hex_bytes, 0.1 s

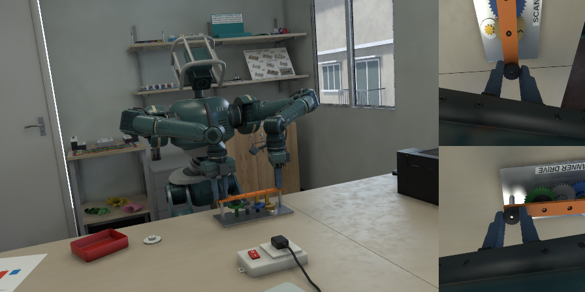R -33 384 1277, -1 100 1, 89 0 45, 23. L 175 385 1347, 0 100 0, -2 0 100, 25. Base. Camera 1233, -2 17 99, 100 10 0

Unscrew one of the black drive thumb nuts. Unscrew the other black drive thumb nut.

8008008007FC7F753ED4B8037FC7FF801802549D3F800800800
